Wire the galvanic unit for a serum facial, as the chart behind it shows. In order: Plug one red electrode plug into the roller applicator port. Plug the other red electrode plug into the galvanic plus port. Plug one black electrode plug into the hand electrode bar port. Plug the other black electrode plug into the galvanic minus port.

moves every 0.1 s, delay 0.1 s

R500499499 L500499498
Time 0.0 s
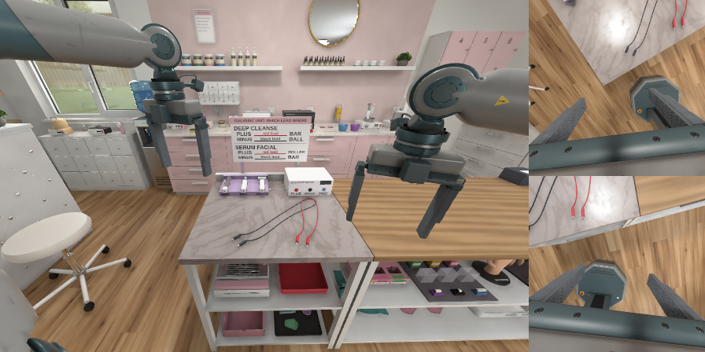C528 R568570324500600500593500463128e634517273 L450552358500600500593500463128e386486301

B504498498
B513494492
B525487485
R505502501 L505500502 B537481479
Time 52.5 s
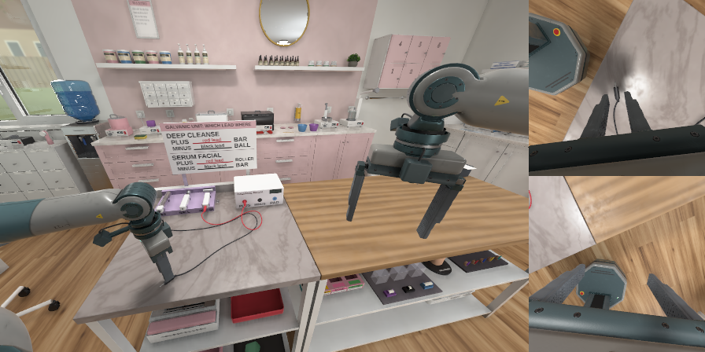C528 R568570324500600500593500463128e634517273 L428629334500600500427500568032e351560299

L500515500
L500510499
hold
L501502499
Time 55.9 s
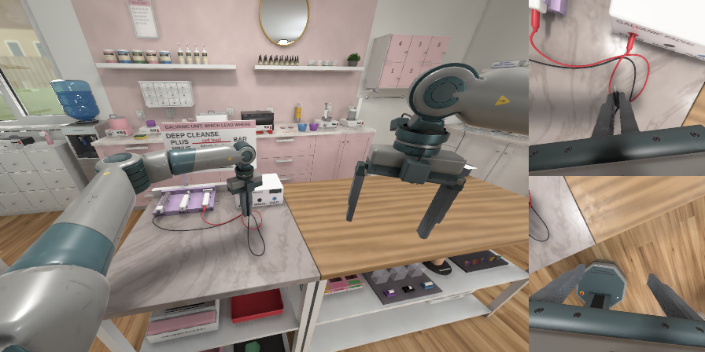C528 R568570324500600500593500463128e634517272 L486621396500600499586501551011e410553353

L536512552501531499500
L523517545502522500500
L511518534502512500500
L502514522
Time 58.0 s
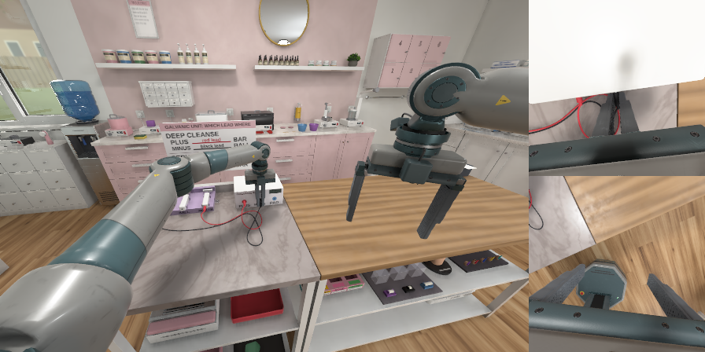C528 R568570324500600500593500463128e634517272 L498628420500600499599500516011e438558360

L498499510502500500500
L497499513503500501500
L497499515
L497499515
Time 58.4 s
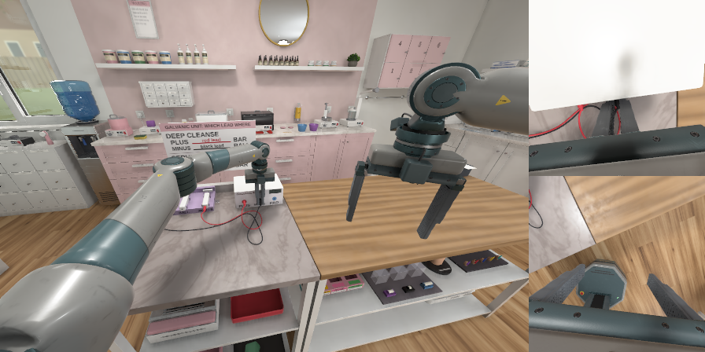C528 R568570324500600500593500463128e634517273 L497628424500600500599500516011e440558360

L497499514503500500500
hold
L498499507502500500500
L498499503501500500500
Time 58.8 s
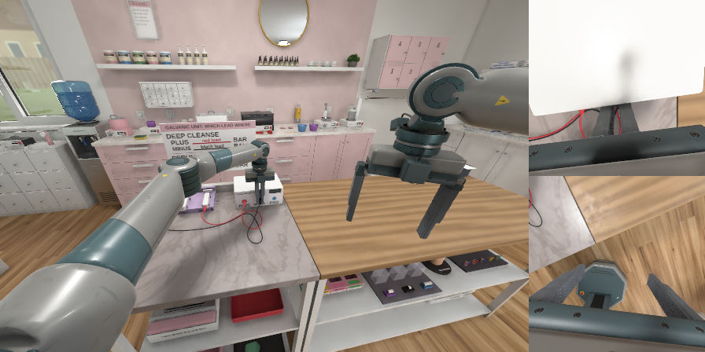C528 R568570324500600500593500463128e634517273 L497628426500600500599500516011e443559361

hold
L499499500
hold
hold
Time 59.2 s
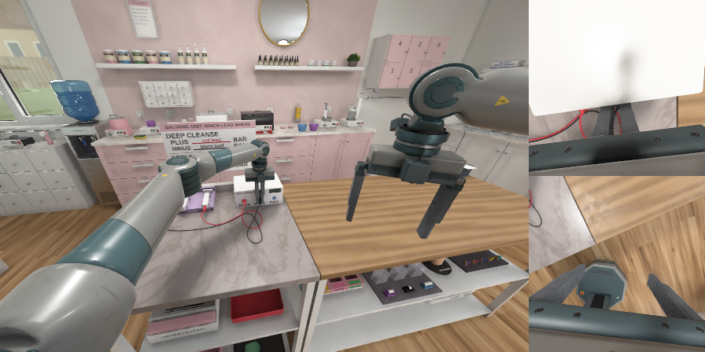C528 R568570324500600500593500463128e634517272 L497628426500600500599500516011e443558360

L499499499
L499499498
L499499497
L499499497500500500521
hold
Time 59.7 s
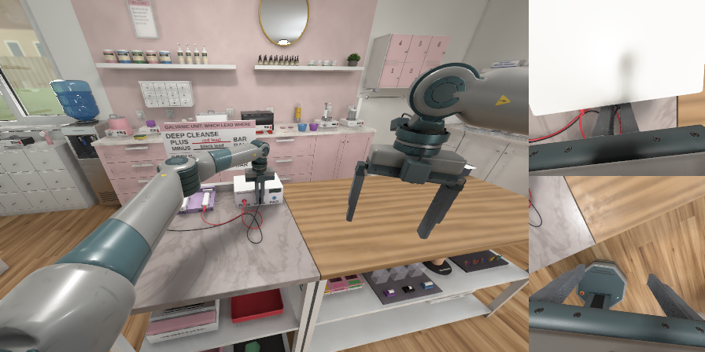C528 R568570324500600500593500463128e634517272 L497628426500600501599500516011e442558360

hold
hold
L500497499
L501490497
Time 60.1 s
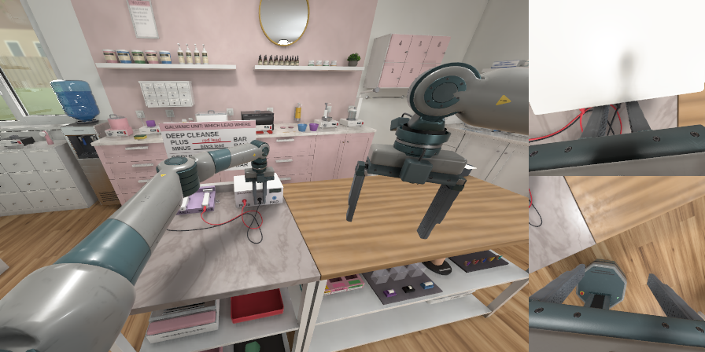C528 R568570324500600500593500463128e634517272 L497628426500600500599500516032e442558360

L501479495
L501464490
L502454483500500500513
L504451469e485474497
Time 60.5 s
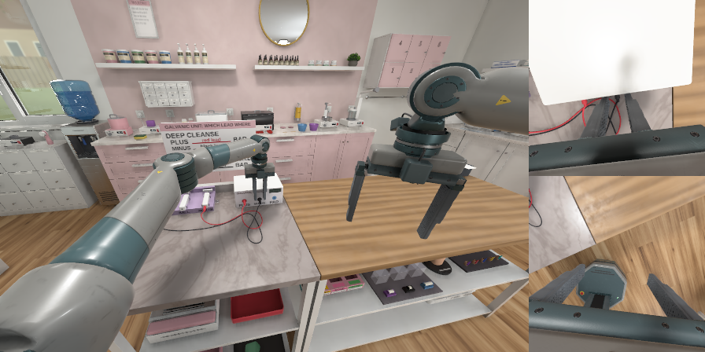C528 R568570324500600500593500463128e634517272 L497621424500600500599500516032e440555360

L507455456500500500526e478474495
L508460446
L509463441499500500512
L509464440
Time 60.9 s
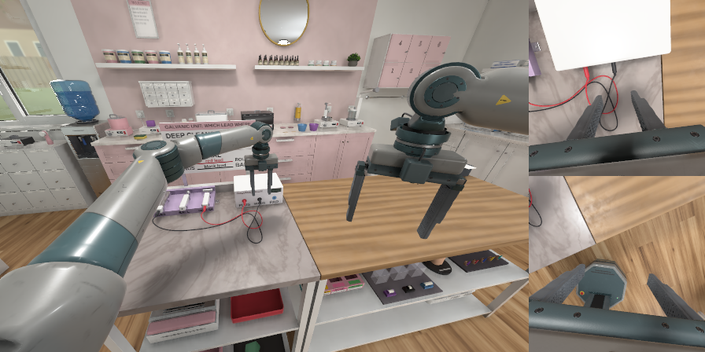C528 R568570324500600500593500463128e634517272 L499606410500600501599500516069e432546358

L509466441498500500508
L508470447
L507475455
L505481467499500500500
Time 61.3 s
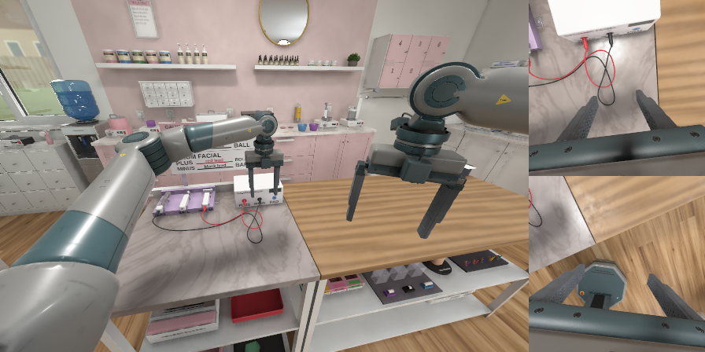C528 R568570324500600500593500463128e634517272 L502594391500600501599500516078e426540356

L504487478
L502493488
L501496494499500500503
hold
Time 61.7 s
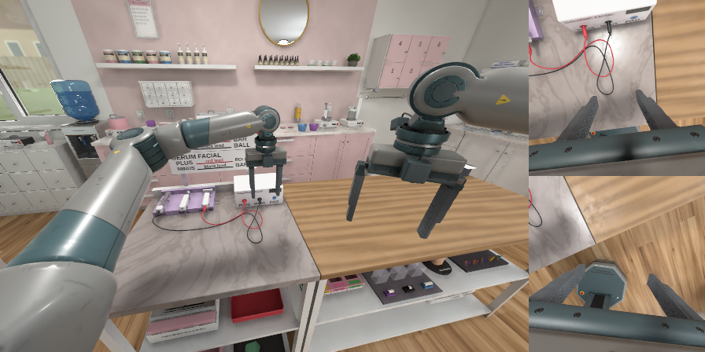C528 R568570324500600500593500463128e634517272 L503590384500600500599500516080e424537356

L500499498
hold
hold
hold
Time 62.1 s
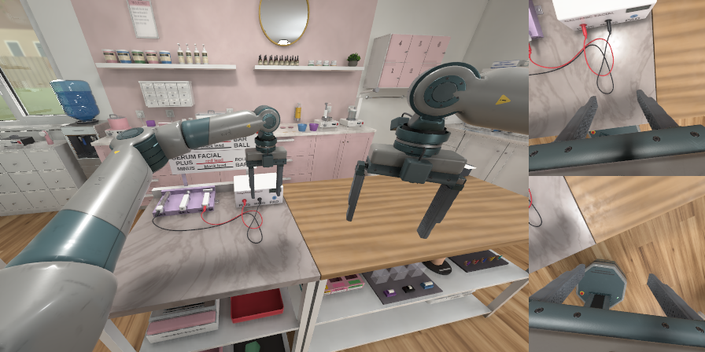C528 R568570324500600500593500463128e634517272 L503590384500600500599500516081e425537355

hold
hold
hold
hold
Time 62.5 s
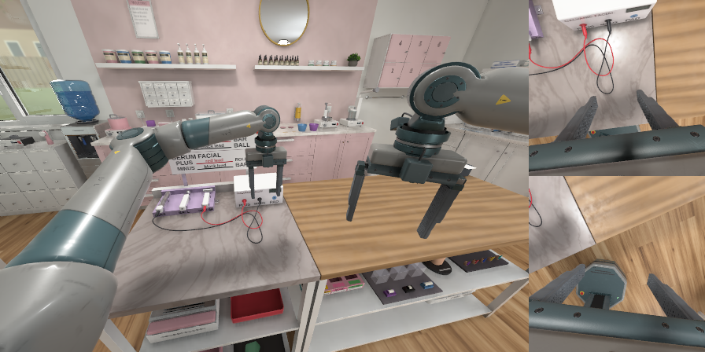C528 R568570324500600500593500463128e634517272 L503590384500600500599500516081e425537355

done
